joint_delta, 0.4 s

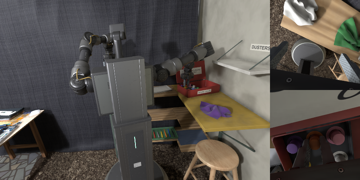R joints 11 110 -29 103 -61 14 102, 339 -657 66, 14 0 -99, -3 -100 0, 21. L joints 134 -8 -123 64 -77 56 156, 554 24 294, 0 0 -100, 0 -100 0, 110. Torso joints 596. Base. Camera -802 112 548, 91 -20 -36, -25 -97 -8

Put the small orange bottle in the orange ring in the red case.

R499499501501500499501515 B500500500
